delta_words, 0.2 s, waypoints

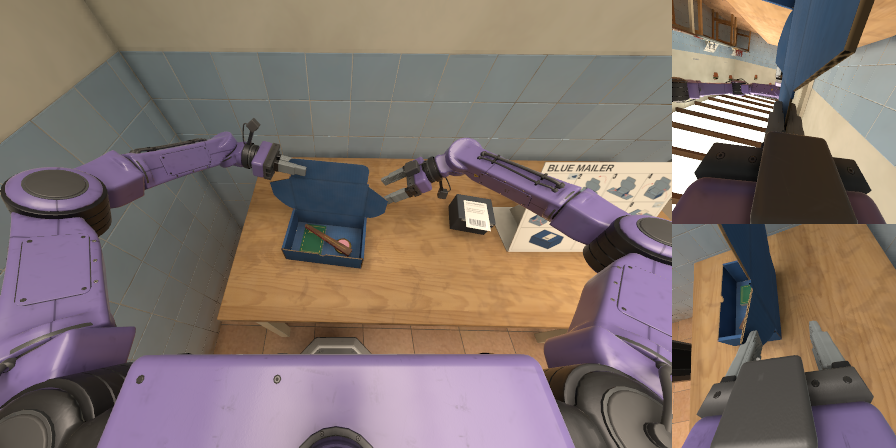R 154 517 453, -76 64 6, 11 4 99, 69. L -94 439 462, 97 20 -13, 12 5 99, 6. Base. Head 0 57. Camera 700, 0 84 54, 100 0 0

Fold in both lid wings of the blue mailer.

R left 30 up 1 near 18 tipaway 0 open 1 L right 1 away 1 ccw 1 close 6 B500500500
